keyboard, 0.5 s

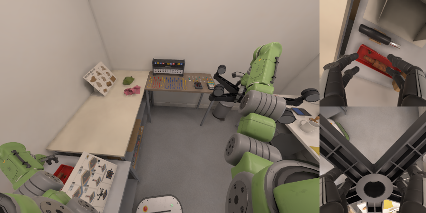R 491 430 516, 0 100 0, 43 0 90, 118, tips 17 -64 145, 18 70 144, -18 45 146, -18 -40 146. L -661 727 178, 0 100 0, 32 0 -95, 67, tips 18 41 146, 18 -41 147, -18 -42 146, -18 41 146. Base. Camera 1665, 0 71 70, 100 0 0

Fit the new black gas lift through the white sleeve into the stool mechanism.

R> x15 L> d50 f94 s3 q52
